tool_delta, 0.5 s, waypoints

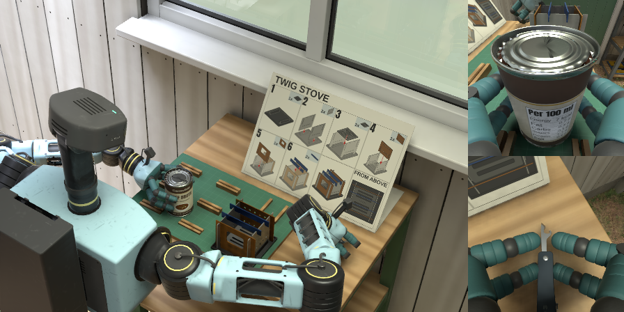R 309 1391 1288, 55 77 33, 52 0 -86, 9, tips 19 -12 109, 19 13 109, -19 13 109, -19 -13 109. L -120 1350 1409, 84 26 -48, -49 0 -87, 64, tips 18 39 131, 19 -40 131, -19 -41 131, -19 42 131. Base. Camera 1415, 1 65 76, 100 -2 0

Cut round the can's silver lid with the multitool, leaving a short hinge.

R486499506500520500501t500499499i500500500m500480479r500520483 L500500500500500499485t500492500i501515499m501514499r501486499 B500500500
